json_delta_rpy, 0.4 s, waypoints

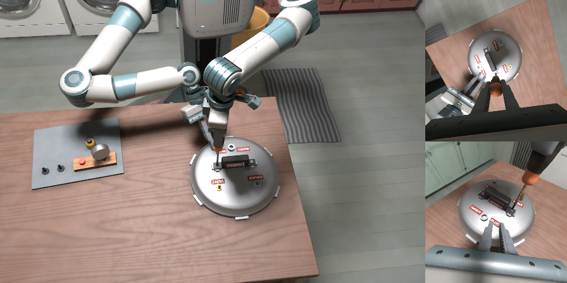R 588 -116 59, 60 24 -76, 37 -93 0, 18. L 663 -135 226, 0 0 -100, 94 -35 0, 29. Base. Camera 1210 -301 1109, -52 14 -85, 22 97 3

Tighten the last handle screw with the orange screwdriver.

{"right": {"position": {"x": 0.2, "y": -0.6, "z": -5.7}, "rotation": {"roll": -0.2, "pitch": 0.6, "yaw": -0.1}}, "left": {"position": {"x": -1.1, "y": 0.1, "z": -1.7}, "rotation": {"roll": -0.2, "pitch": 0.1, "yaw": -57.4}, "grip": 0.15}, "base": {"forward": 0.1, "left": 0.0, "turn_left": 0.0}}
